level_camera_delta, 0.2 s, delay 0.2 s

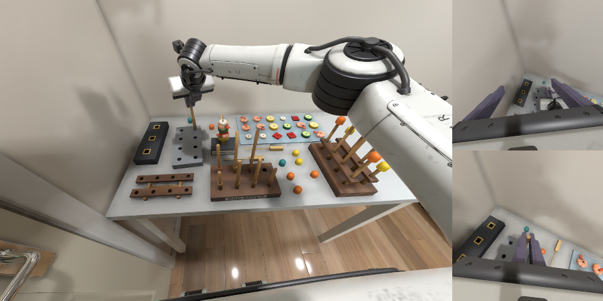R -141 310 537, -27 77 58, 91 0 41, 9. L -216 -23 441, -30 82 49, 85 0 52, 128. Camera 460, 0 74 68, 100 0 0

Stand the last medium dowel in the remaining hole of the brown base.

R576477516500517500492 L500500500
